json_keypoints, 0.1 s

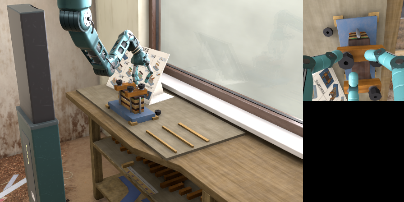R 509 251 232, 0 1 -100, -83 56 1, 45, tips 0 -30 153, 27 16 153, -27 15 153. Base. Camera -487 -1534 926, 48 80 -37, 86 -51 0
{"arm": {"points": [509.1, 250.3, 351.9, 535.5, 232.7, 231.7, 481.9, 269.2, 232.1], "thumb": [0.0, -30.4, 152.7], "index": [26.9, 15.5, 152.6], "middle": [-26.6, 15.3, 152.6]}, "base": [0.0, 0.0, 0.000]}

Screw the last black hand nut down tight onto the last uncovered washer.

{"arm": {"points": [501.1, 242.4, 351.8, 532.2, 232.3, 231.9, 470.6, 252.7, 231.7], "thumb": [0.0, -30.3, 152.8], "index": [27.0, 15.0, 152.7], "middle": [-27.0, 15.4, 152.7]}}
